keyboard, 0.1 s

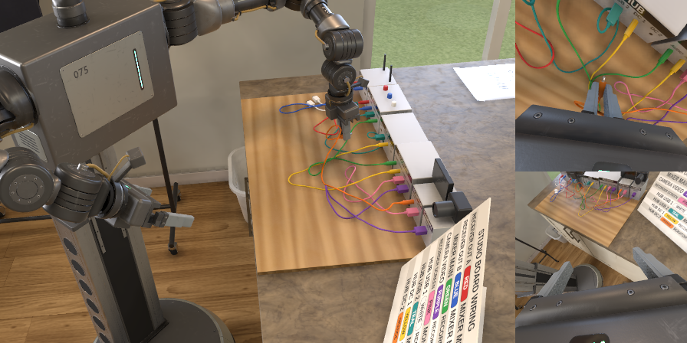R -209 670 764, 51 66 55, 73 0 -68, 110. L 200 916 1328, 12 99 6, 39 1 -92, 11. Base. Camera 1028, -4 62 79, 100 6 0

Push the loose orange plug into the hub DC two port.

L> d18 f2 s6 e4 x3
